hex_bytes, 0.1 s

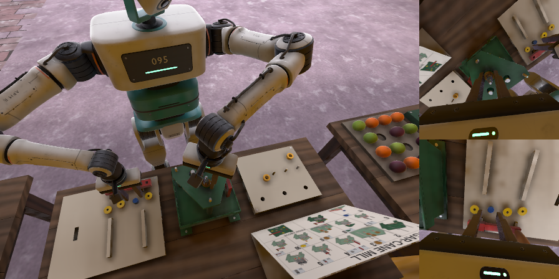R -283 720 248, 0 100 0, -97 0 -25, 42. L 0 550 232, -6 100 1, -96 -6 27, 28. Base. Camera 760, 1 81 59, 100 -2 0

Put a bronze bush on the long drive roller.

800800800800800800ACA8047F380580F7FE800FF3800800800
